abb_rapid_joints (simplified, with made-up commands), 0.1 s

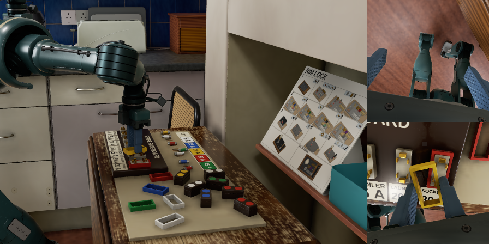R joints 33 92 -51 129 79 -75 60, 297 -371 833, 0 0 -100, -34 -94 0, 31. L joints 121 50 -89 126 -59 98 -102, 311 167 1076, 0 0 -100, 0 -100 0, 110. Torso joints 346. Base. Camera -701 -1288 1294, 77 57 -27, 60 -80 1
T_ROB_R: MoveAbsJ [32.6,92.0,-51.1,129.5,79.4,-74.9,59.7], v10, fine, tool0;
T_ROB_R: g_MoveTo 31.5;
T_ROB_L: MoveAbsJ [121.0,50.0,-88.9,125.8,-59.1,97.9,-101.6], v10, fine, tool0;
T_ROB_L: g_MoveTo 110.0;
Set_torso [346.1];
Set_base [0.0,0.0,0.0];

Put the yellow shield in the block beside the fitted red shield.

T_ROB_R: MoveAbsJ [33.6,87.1,-49.7,127.6,78.2,-79.0,69.9], v200, fine, tool0;
T_ROB_R: g_MoveTo 29.4;
Set_base [0.1,0.0,0.0];
